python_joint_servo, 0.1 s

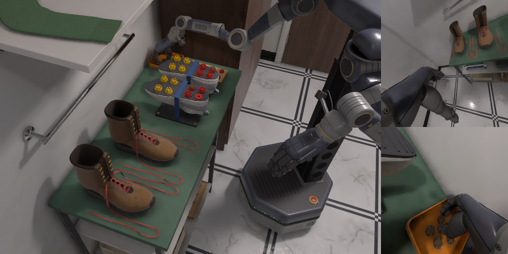R joints 17 52 46 39 -7 -57 -51, 623 -475 26, 0 0 -100, 100 -6 0, 26, tips 15 26 124, 24 67 126, 6 67 125, -10 42 58, -22 41 52. L joints 89 70 -51 105 75 -95 3, 403 441 334, 0 0 -100, -100 0 0, 96, tips 15 12 123, 21 -106 124, 4 -106 125, -13 -107 122, -28 -104 102. Torso joints 632. Base. Camera 825 924 1144, -16 -63 -76, -97 23 1
right.servo_j([0.303, 0.911, 0.809, 0.686, -0.119, -0.989, -0.898])
right.gripper.move(0.026)
right.move_thumb(0.015, 0.026, 0.124)
right.move_index(0.024, 0.067, 0.126)
right.move_middle(0.006, 0.067, 0.125)
right.move_ring(-0.010, 0.042, 0.058)
right.move_little(-0.022, 0.041, 0.052)
left.servo_j([1.561, 1.225, -0.882, 1.837, 1.301, -1.653, 0.046])
left.gripper.move(0.096)
left.move_thumb(0.015, 0.012, 0.123)
left.move_index(0.021, -0.106, 0.124)
left.move_middle(0.004, -0.106, 0.125)
left.move_ring(-0.013, -0.107, 0.122)
left.move_little(-0.028, -0.104, 0.102)
torso.move(0.632)
base.move(0.000, 0.000, 0.000)

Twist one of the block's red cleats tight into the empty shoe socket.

right.servo_j([0.278, 0.915, 0.800, 0.771, -0.120, -1.069, -0.884])
right.gripper.move(0.030)
right.move_thumb(0.015, 0.024, 0.124)
right.move_index(0.024, 0.069, 0.126)
right.move_middle(0.006, 0.069, 0.125)
right.move_ring(-0.010, 0.041, 0.065)
right.move_little(-0.021, 0.040, 0.058)
